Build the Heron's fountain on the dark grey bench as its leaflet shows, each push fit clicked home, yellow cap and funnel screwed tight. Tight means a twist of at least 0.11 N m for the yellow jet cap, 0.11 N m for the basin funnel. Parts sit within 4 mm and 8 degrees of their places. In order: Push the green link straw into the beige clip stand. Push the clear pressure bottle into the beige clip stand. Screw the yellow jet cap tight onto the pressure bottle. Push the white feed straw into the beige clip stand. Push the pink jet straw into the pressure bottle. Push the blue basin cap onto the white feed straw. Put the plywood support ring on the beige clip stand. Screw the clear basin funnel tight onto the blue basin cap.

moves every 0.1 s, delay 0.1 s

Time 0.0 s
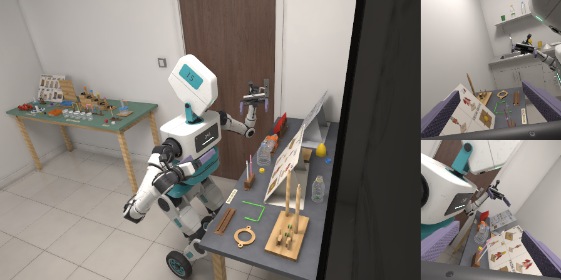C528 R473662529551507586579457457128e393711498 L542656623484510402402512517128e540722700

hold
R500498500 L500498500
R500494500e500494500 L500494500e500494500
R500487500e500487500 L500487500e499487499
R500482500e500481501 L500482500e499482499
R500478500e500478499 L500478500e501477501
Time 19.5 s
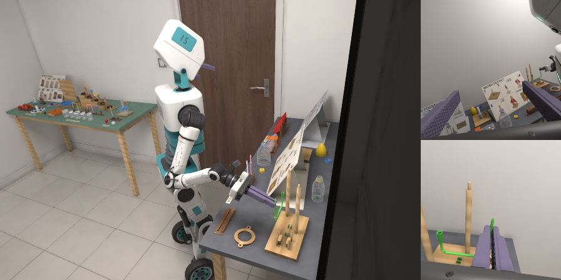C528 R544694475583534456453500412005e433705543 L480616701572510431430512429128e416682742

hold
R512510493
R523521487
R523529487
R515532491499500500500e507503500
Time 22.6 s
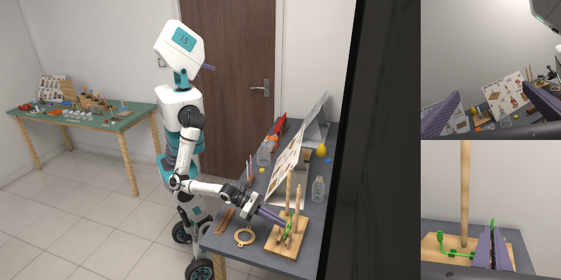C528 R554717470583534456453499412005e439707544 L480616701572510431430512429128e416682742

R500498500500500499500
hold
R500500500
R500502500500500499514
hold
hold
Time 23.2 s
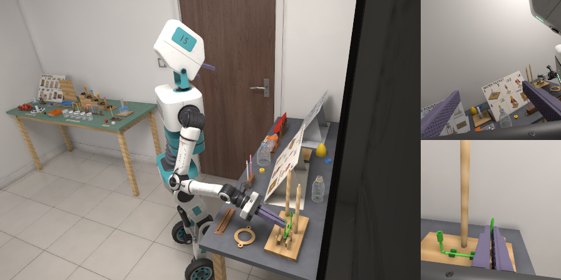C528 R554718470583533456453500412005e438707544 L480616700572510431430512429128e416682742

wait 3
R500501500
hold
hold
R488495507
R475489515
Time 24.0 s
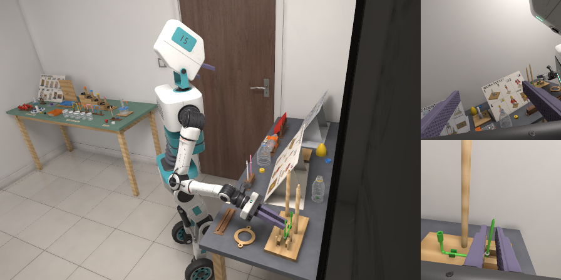C528 R553717470583533456453500411019e437707545 L480616700572510431430512429128e416682742

R471480519
R476471519
R491461515499501501500
R506453510499501502500e513504489
R518451507499500502500
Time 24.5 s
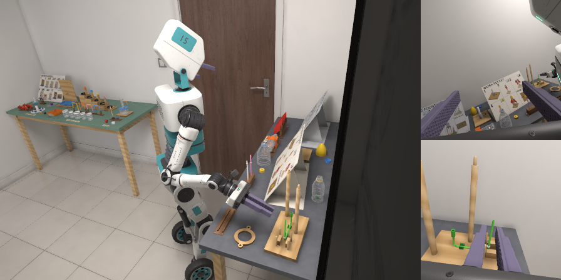C528 R543702479583534455453498412019e431705549 L480616701572510431430512429128e416682742

R524453507499500503500
R528456507500500504500
R532459508501499504536
R535462509501499505500
R536465511500499506500
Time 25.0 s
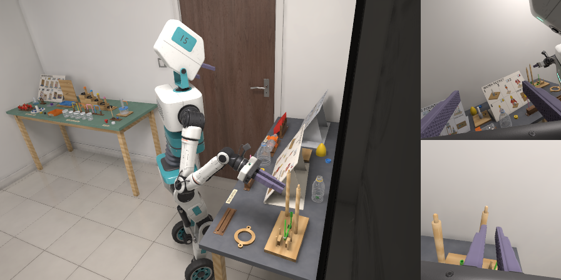C528 R557677484580539455453495412019e456704527 L480616701572510431430512429128e416682742

R539469514501498507500
R541474517502497509500
R543481522502495511500e547453460
R543488526502494512500e537442460
R542497531503494514500e533439467
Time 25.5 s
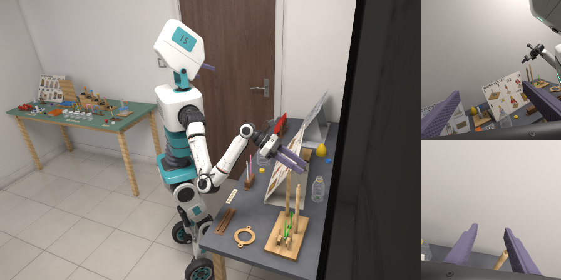C528 R579663494575554460460489409055e484680505 L480616701572510431430512429128e416683742

R539506533503493515500e534443480
R531512530503493513500e528457491
R524515527504493511500e519467495
R521516526505493510500e518468498
R518519526505493510500e518476502
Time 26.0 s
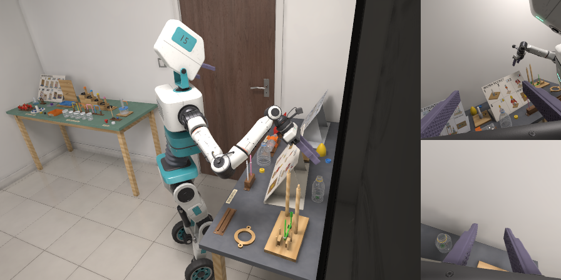C528 R596668510561573470472484405055e498655499 L480616701572510431430512429128e416682742

R516522525504492510500e522495510
R516525526505491511500e528512519
R516530529506491513500
R514534530506491514500
R511534528505490514500
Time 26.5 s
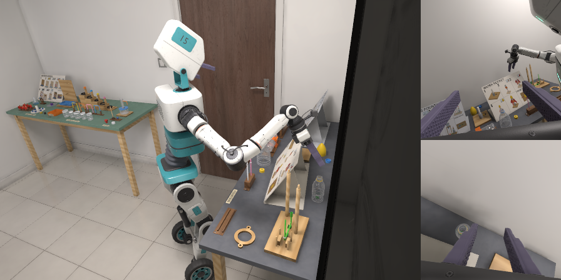C528 R604682523546588484489487401055e513658510 L480616700572510431430512429128e416682742

R509533524506490514500
R506532520506490514500
R504529515506491513500
R502522510505492510500
R501515507504494507500
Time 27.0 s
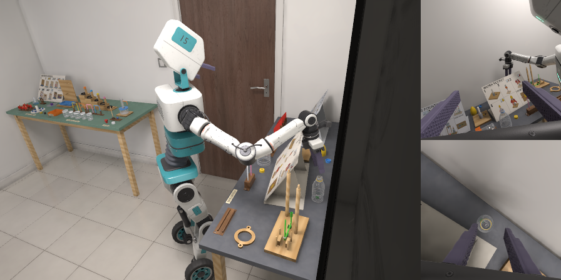C528 R607698534524597498508496400055e522660521 L480616701572510431430512429128e416682742

R500508503
hold
R500500499500500500500
hold
hold
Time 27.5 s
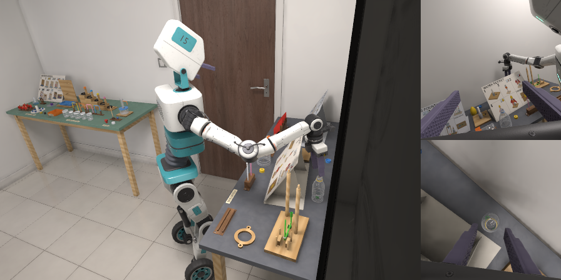C528 R607702536517599503514500401055e525660524 L480616701572510431430512429128e416682742

R502511500
R505521500500500500488
R505522501
R503518501
R502515500499500499500
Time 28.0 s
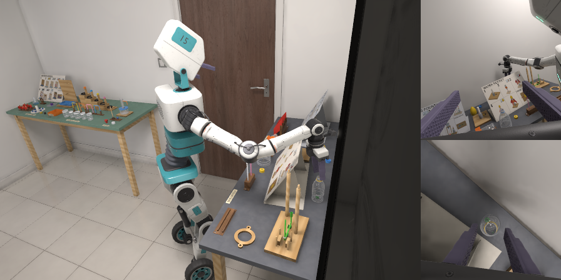C528 R609710536517599503514501401055e525662525 L480616701572510431430512429128e416682742

R502513500
R502508500
hold
hold
hold
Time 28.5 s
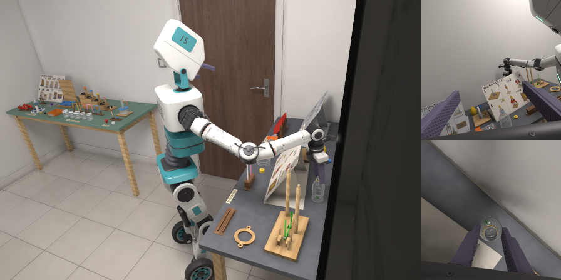C528 R609714536517598502514500401043e525663526 L480616701572510431430512429128e416682742

hold
hold
R500500500500500500497
R500500500500500500496
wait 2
R500500500500500500497
hold
R500500500500500500497
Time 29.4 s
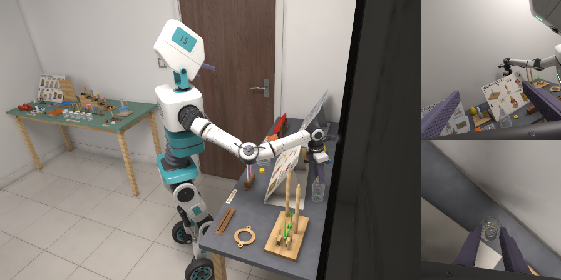C528 R609714536517598502514500401036e525663526 L480616701572510431430512429128e416682742

hold
R500500500500500500497
hold
R500500500500500500497
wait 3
R500485500
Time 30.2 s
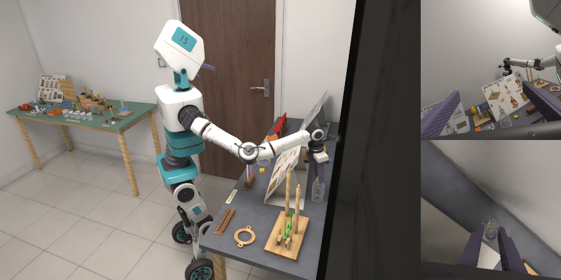C528 R609714536517598502514500401030e525663526 L480616701572510431430512429128e416682742

R499469499501500499500
R496459495501499494500
R491457489502497489500e480497474
R483461480502497488500
R476467473502497489500
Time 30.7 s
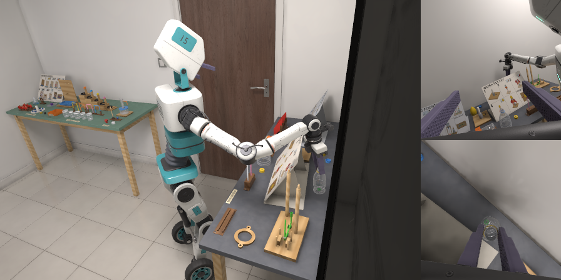C528 R607696532528596505516500401029e517660515 L480616701572510431430512429128e416682742

R474473472501497492500
R474477472501497494500
R476479474501498496500e465479474
R478479476501498498500e476489485
R479479477500498498500e485505494
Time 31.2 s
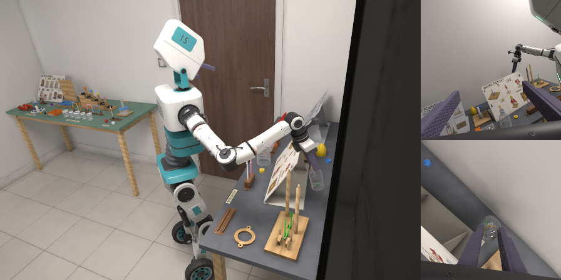C528 R594682517541591508521499402030e498651498 L480616700572510431430512429128e416682742

R477475474500498499500
R475470471500498502500
R479463473499498504500
R485458477498498506500
R492460486498499507500
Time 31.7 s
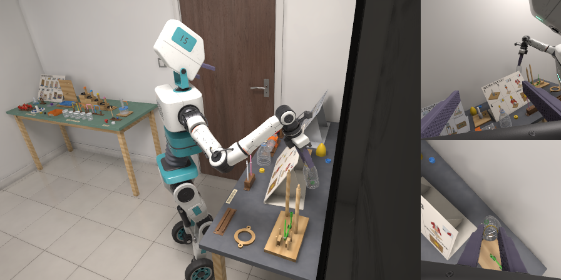C528 R583665503539592510525499403030e495643495 L480616700572510431430512429128e416682742

R499464493498500507500
R503465496498500508500
R509461501498499509500e517423532
R516459508498499509500e534437545
R518464511499499507500
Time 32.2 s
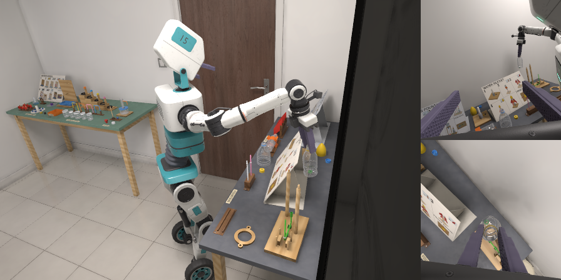C528 R584644500524597506527500404030e500601508 L480616700572510431430512429128e416682742

R515474510499499505500
R508486505499500503500
hold
hold
hold
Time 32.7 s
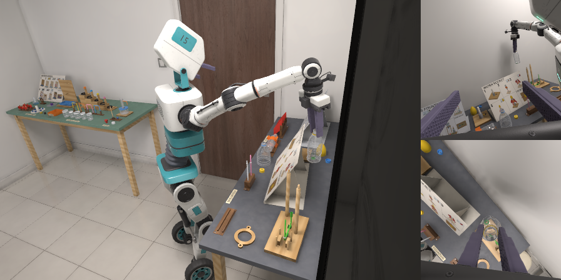C528 R589634504517598505528500404030e511596520 L480616701572510431430512429128e416682742

hold
hold
B500500495
B500500482
R500500499 B500500464
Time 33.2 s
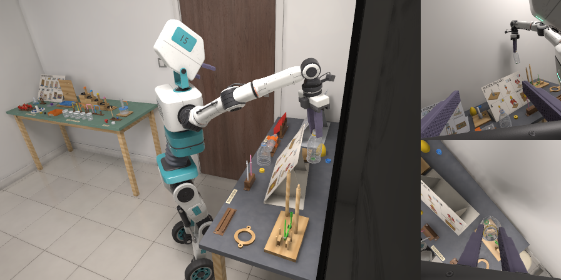C528 R588634502517598504527500404030e510596519 L481616700571510430430512430128e416682742

L501500499 B500500449
R499501498 B500500441
L500500499 B500500441
B500500447
B500500460
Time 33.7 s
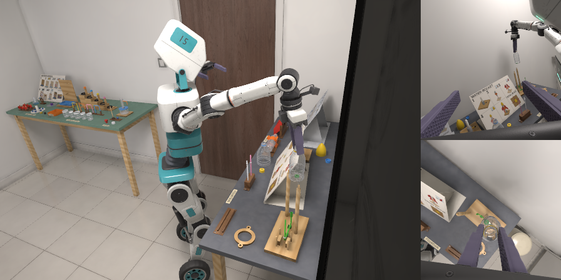C528 R558634471518598501505500400030e485596504 L498616687554510416416512447128e444682742

L500500501 B500500478
R501499501
R502499502 L500500502
hold
hold
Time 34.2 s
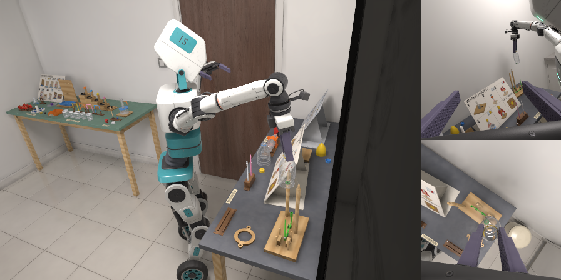C528 R553634466518598500501500400030e482596502 L501616685551510415414512450128e449682742

hold
hold
hold
R500518500
R499537500
R499548500
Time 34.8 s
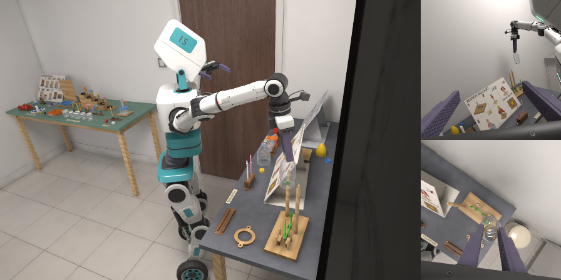C528 R553640466517598500501500400029e477599498 L501616685551510415414512450128e449682742

R500551501500499500500
R499553501
R499551501
R499543500
R500533500
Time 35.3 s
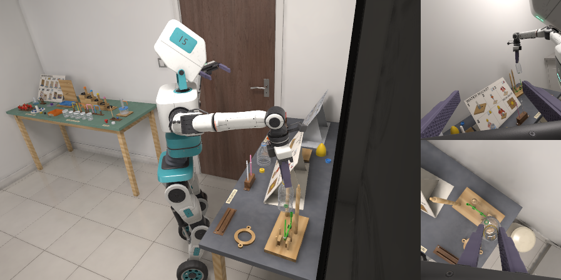C528 R553667467517599500502500400030e470610490 L501616685551510415414512450128e449682742

R500518500
R500506500
hold
hold
R500506500500499499500
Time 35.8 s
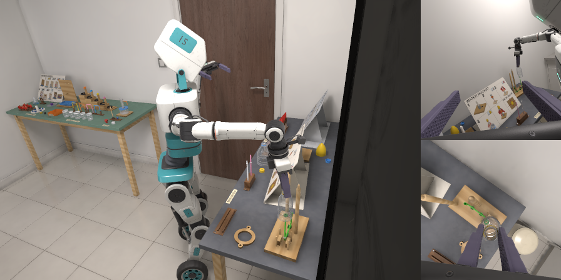C528 R553674467517599500502500400029e469612489 L501616685551510415414512450128e449682742

R500512501e496509496
R500513501e498510496
R500511500
R500510500
R499509500
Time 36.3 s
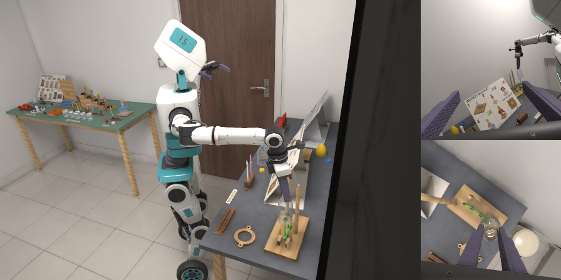C528 R553680467518598500503500400029e468616487 L501616685551510415414512450128e449682742

hold
R500501500
hold
hold
R500514500
R500528500
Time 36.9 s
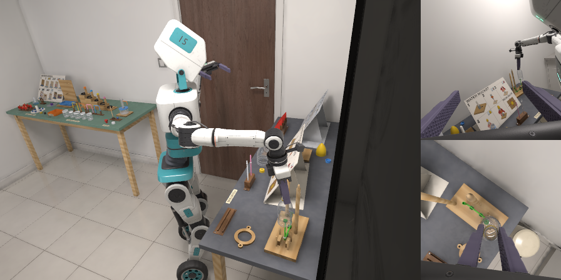C528 R552684467518598500503500400030e468617487 L500616685551510415414512450128e449682742

R500532499
R500529500
R500525500
R500522500
R500519500
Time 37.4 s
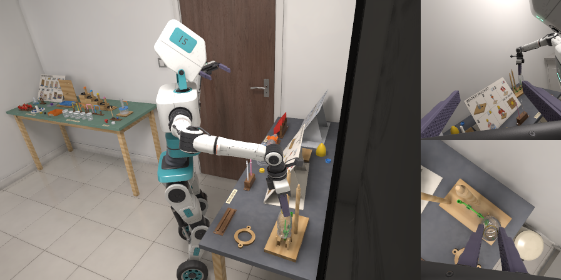C528 R552699467518598500503500400029e469621486 L501616685551510415414512450128e449682742

R500516500
R500513500
R501511500
R499513500
R499513499
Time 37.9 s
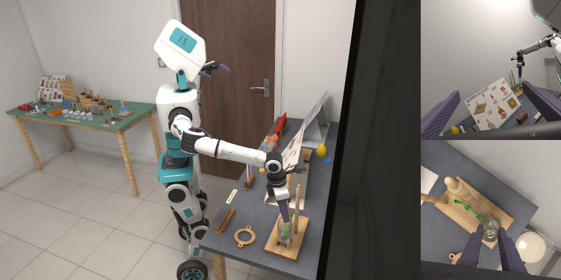C528 R553705467519598500503499400030e470622486 L500616685551510415414512450128e449682742

R498514499
hold
hold
R497509499
R497504499
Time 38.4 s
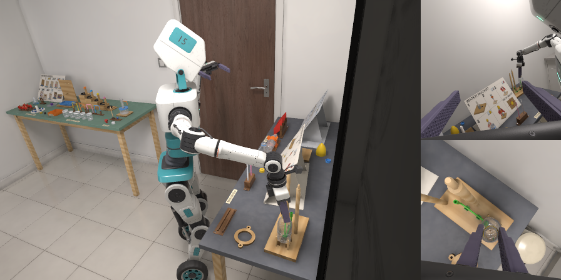C528 R553705467519598500503499400030e470622486 L500616685551510415414512450128e449683742

R498499499
R499496500
R500495500
R500495500
hold
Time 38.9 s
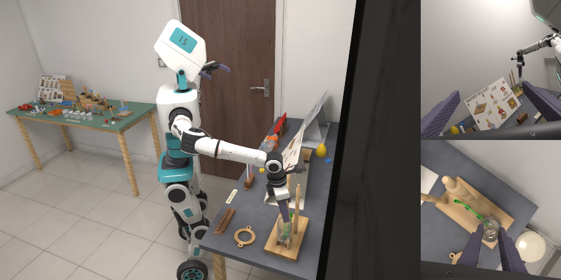C528 R553704467518598500503500400030e469622486 L501616685551510415414512450128e449682742

hold
R500501500500500500490
R500502500500500500515
R500502501
hold
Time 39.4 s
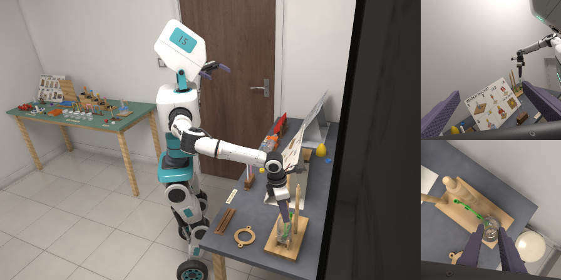C528 R552705467518598500503500400033e469622486 L501616685551510415414512450128e449682742

hold
hold
hold
R497485500
R494469501500499500500
R492465507501495499500e484504496
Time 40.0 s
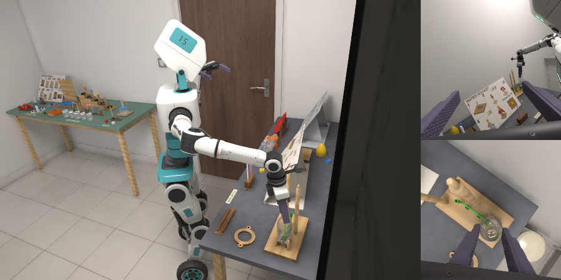C528 R552700467518598500503499400045e467622485 L501616685551510415414512450128e449682742

R491470516502491499500e483512495
R492485532502489499500e482527494
R494499547502487498500
R497507554502487498500
R499510555501489499500
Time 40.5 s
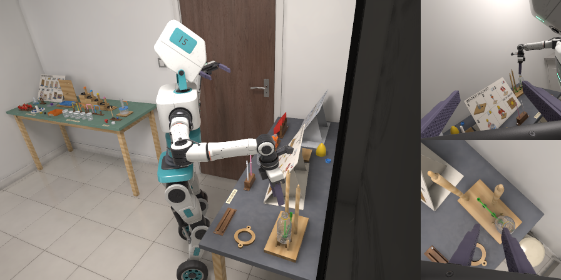C528 R548691483521597507522502402045e459640482 L500616685551510414414512450128e449682742

R500512554501490499500
R501511550501491499500
R501507531
R501503511501498500500
R500501501e500492499
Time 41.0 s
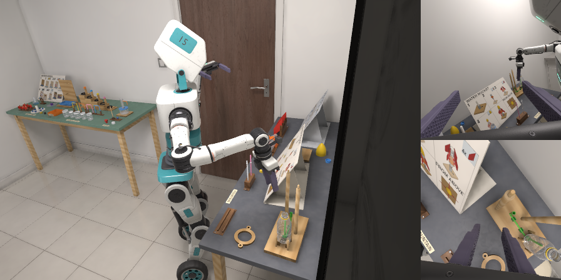C528 R547695506522597509535501406045e459637482 L501616685551510415414512450128e449682742

Re501505499
R501500500
hold
hold
hold
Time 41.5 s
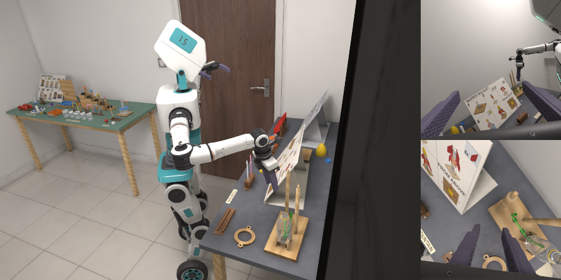C528 R547696506522597511536502407045e459636482 L501616685551510415414512450128e449682742

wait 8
R500500500500500500508
R501503514500498500500e506526501
R504507536500495500500e514528502
R508509554500492499500e523516504
R510510563499490499500e528507505
